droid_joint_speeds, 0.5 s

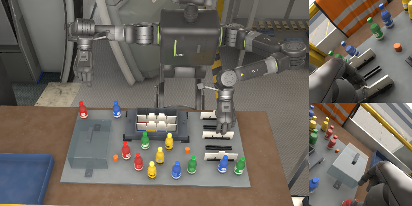R joints 124 91 -78 115 -91 88 -155, 400 -428 214, 6 0 -100, 100 0 6, 20, tips 15 23 125, 15 71 125, 6 44 75, -10 40 66, -22 39 60. L joints 116 39 -104 115 61 -73 83, 523 116 69, 6 0 -100, -100 -1 -6, 0, tips 15 -40 125, 21 -55 126, 3 -55 125, -10 -40 66, -22 -39 59. Torso joints 205. Base. Camera 1336 -132 1087, -69 -2 -73, -3 100 0

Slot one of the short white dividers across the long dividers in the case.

[0.00, 0.00, 0.00, 0.00, 0.00, 0.00, 0.00, 0.79, 0.000, 0.000, 0.000, 0.000, 0.000, 0.000, 0.000, 0.000, 0.000, 0.000, 0.000, 0.000, 0.000, 0.000, 0.000, 0.08, -0.01, 0.07, -0.03, 0.12, -0.06, -0.07, 1.00, -0.005, 0.017, 0.002, -0.001, 0.000, 0.001, 0.000, 0.002, -0.002, 0.000, 0.000, 0.000, 0.000, 0.000, 0.000, 0.000, 0.000, 0.000, 0.000]
